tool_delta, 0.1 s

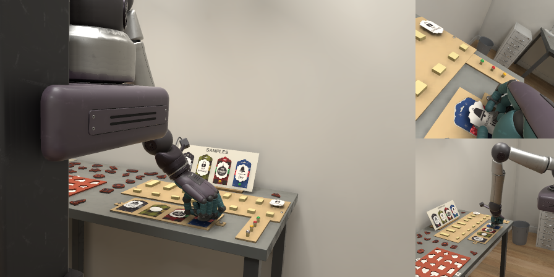R 10 346 929, 7 98 17, 94 0 -34, 14, tips 17 26 106, 18 66 108, 6 44 73, -10 40 65, -21 39 59. Base. Camera 348, 1 15 99, 100 -6 0

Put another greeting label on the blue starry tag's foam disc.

R500500504500500499506t500496501i499505500m500500500r500500500l500499501 B500500500
